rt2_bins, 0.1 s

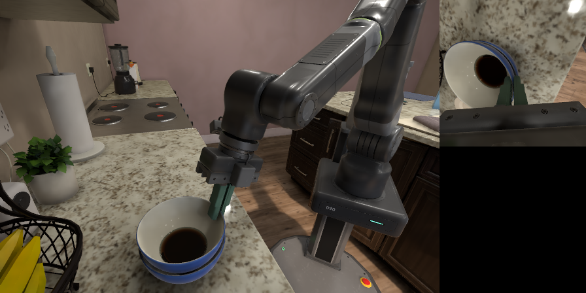R 556 -301 87, 27 -15 -95, -82 49 -31, 4. Camera 827 -158 369, -81 -41 -43, -46 89 2

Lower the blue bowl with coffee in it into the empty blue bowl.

0 128 128 128 128 128 128 172
